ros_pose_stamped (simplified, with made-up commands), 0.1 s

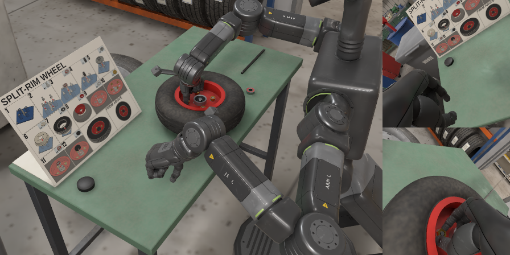R 485 15 81, 0 1 -100, 30 -95 -1, 3, tips 19 33 124, 16 59 125, 7 45 63, -11 43 56, -22 41 51. L 369 424 165, 0 0 -100, -100 0 0, 10, tips 15 -29 125, 15 -65 126, 6 -43 74, -10 -40 67, -22 -39 59. Base. Camera 42 1039 940, 29 -69 -66, -92 -39 0
right_pose: {position: {x: 0.4850, y: 0.0148, z: 0.0808}, orientation: {x: -0.989, y: -0.151, z: 0.001, w: 0.003}}
right_gripper: {position: 0.0032}
right_thumb: {thumb_x: 0.0187, thumb_y: 0.0334, thumb_z: 0.1242}
right_index: {index_x: 0.0157, index_y: 0.0586, index_z: 0.1251}
right_middle: {middle_x: 0.0070, middle_y: 0.0446, middle_z: 0.0626}
right_ring: {ring_x: -0.0106, ring_y: 0.0428, ring_z: 0.0556}
right_little: {little_x: -0.0218, little_y: 0.0414, little_z: 0.0510}
left_pose: {position: {x: 0.3692, y: 0.4242, z: 0.1651}, orientation: {x: 0.708, y: -0.706, z: 0.002, w: 0.001}}
left_gripper: {position: 0.0096}
left_thumb: {thumb_x: 0.0152, thumb_y: -0.0293, thumb_z: 0.1246}
left_index: {index_x: 0.0155, index_y: -0.0647, index_z: 0.1257}
left_middle: {middle_x: 0.0061, middle_y: -0.0431, middle_z: 0.0743}
left_ring: {ring_x: -0.0099, ring_y: -0.0404, ring_z: 0.0666}
left_little: {little_x: -0.0216, little_y: -0.0394, little_z: 0.0592}
base: {forward: 0.0000, left: 0.0000, turn_left: 0.000}

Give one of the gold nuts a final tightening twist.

right_pose: {position: {x: 0.4857, y: 0.0148, z: 0.0801}, orientation: {x: -0.989, y: -0.146, z: 0.001, w: 0.003}}
right_gripper: {position: 0.0000}
right_thumb: {thumb_x: 0.0222, thumb_y: 0.0489, thumb_z: 0.1182}
right_index: {index_x: 0.0178, index_y: 0.0456, index_z: 0.1195}
right_middle: {middle_x: 0.0069, middle_y: 0.0447, middle_z: 0.0627}
right_ring: {ring_x: -0.0107, ring_y: 0.0429, ring_z: 0.0555}
right_little: {little_x: -0.0212, little_y: 0.0407, little_z: 0.0511}
left_pose: {position: {x: 0.3690, y: 0.4239, z: 0.1654}, orientation: {x: 0.708, y: -0.706, z: 0.002, w: 0.000}}
left_gripper: {position: 0.0097}
left_thumb: {thumb_x: 0.0153, thumb_y: -0.0292, thumb_z: 0.1249}
left_index: {index_x: 0.0154, index_y: -0.0648, index_z: 0.1257}
left_middle: {middle_x: 0.0060, middle_y: -0.0431, middle_z: 0.0744}
left_ring: {ring_x: -0.0099, ring_y: -0.0405, ring_z: 0.0666}
left_little: {little_x: -0.0214, little_y: -0.0393, little_z: 0.0592}
